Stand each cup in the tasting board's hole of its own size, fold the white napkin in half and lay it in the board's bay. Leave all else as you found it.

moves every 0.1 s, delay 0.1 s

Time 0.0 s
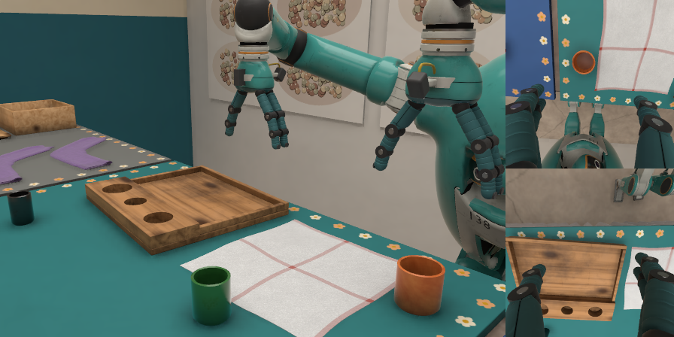C517 R498555476500600501569501428126t500425646i512574647m488574647e524513545 L556547391499600501431499572126t500575645i512426647m488426647e615502345

hold
B500499500
B500497500
B500493500
B500490500
B500487500
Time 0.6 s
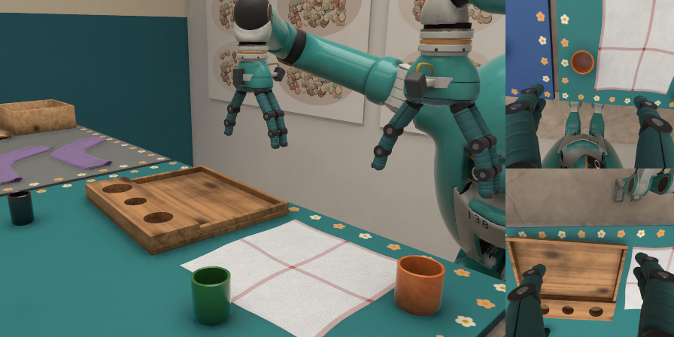C517 R497555478500600501569501428126t500425646i512574647m488574647e522513546 L555547393499600501431499572126t500575645i512426647m488426647e613502347

B500484500
B500480500
B500477500
B500475500
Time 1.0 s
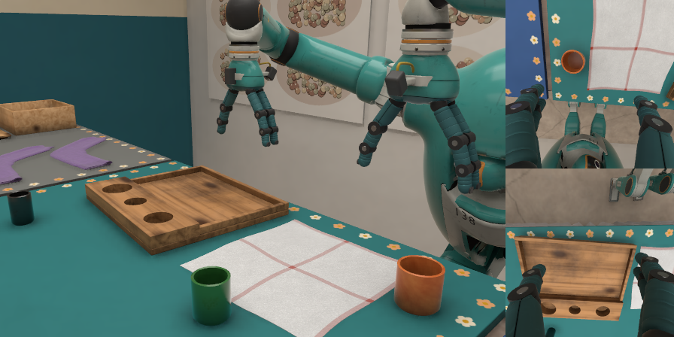C517 R492555483500600501569501428126t500425646i512574647m488574647e516513552 L550547398499600501431499572126t500575645i512426647m488426647e607502353

B501473500
B501470500
B500468500
B500466500
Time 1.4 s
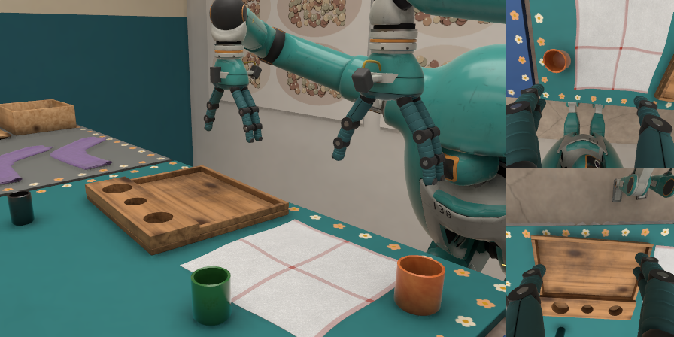C517 R483555492500600501569501428126t500425646i512574647m488574647e507513561 L541547407499600501431499572126t500575645i512426647m488426647e598502362

B500465501
B500464501
B500462500
B501461500
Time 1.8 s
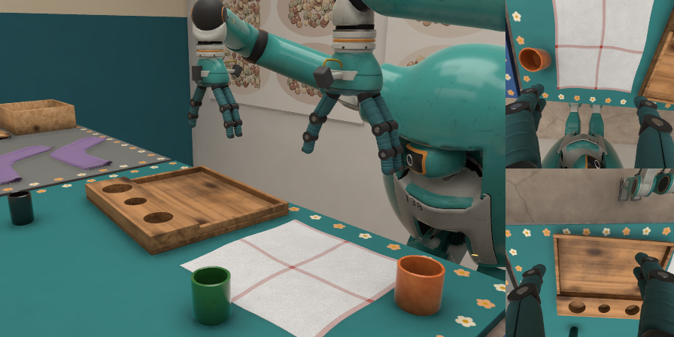C517 R473555503500600501569501428126t500425646i512574647m488574647e496513573 L530547418499600501431499572126t500575645i512426647m488426647e588502374

B501461500
B500460500
B500460500
B500461500
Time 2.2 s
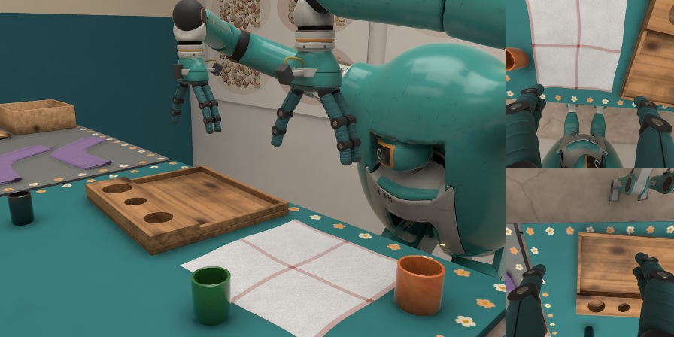C517 R461555515500600501569501428126t500425646i512574647m488574647e484513585 L518547430499600501431499572126t500575645i512426647m488426647e576502386

B500462500
B501463500
B501463500
B500464500
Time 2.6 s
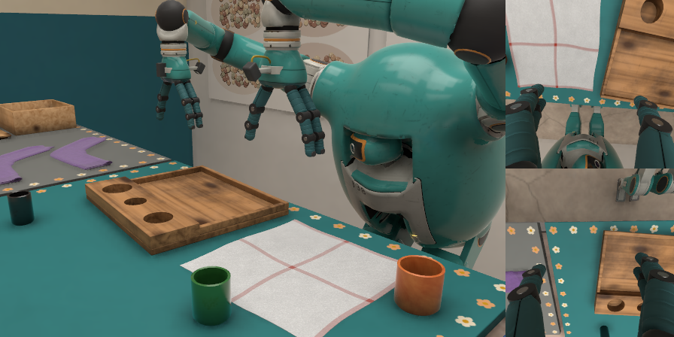C517 R449555527500600501569501428126t500425646i512574647m488574647e473513596 L507547442499600501431499572126t500575645i512426647m488426647e564502397

B500466501
B500469501
B500471500
B500473500
